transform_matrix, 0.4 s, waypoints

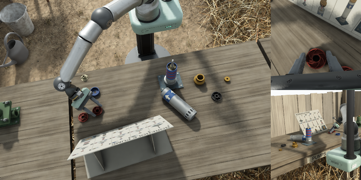R 615 -381 25, 44 56 -71, 78 -62 0, 50. Base. Camera 1102 -170 1124, -45 1 -89, 17 98 -8
matrix: 0.438 0.785 0.439 0.615 0.553 -0.620 0.556 -0.381 0.708 -0.001 -0.706 0.025; gripper: 0.050
base: 0.000 0.000 0.000

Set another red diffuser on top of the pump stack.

matrix: 0.418 0.807 0.417 0.585 0.569 -0.590 0.572 -0.254 0.708 -0.002 -0.706 0.115; gripper: 0.034
